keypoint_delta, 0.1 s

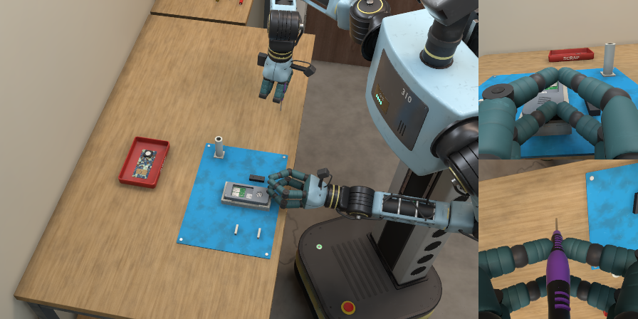R 93 983 980, -4 100 -3, -35 -4 -94, 3, tips 18 -10 107, 19 9 108, -19 5 109, -19 -5 109. L 85 1085 770, -98 -6 19, 19 8 98, 0, tips 19 6 130, 19 -7 130, -19 -7 128, -19 5 127. Base. Camera 1135, 0 79 62, 100 0 0

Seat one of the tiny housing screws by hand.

R499500500499500495502501504t499510492i507485486m500483483r500517483 L500505500500503500500503500t500498500i500503499m500498501r500504502
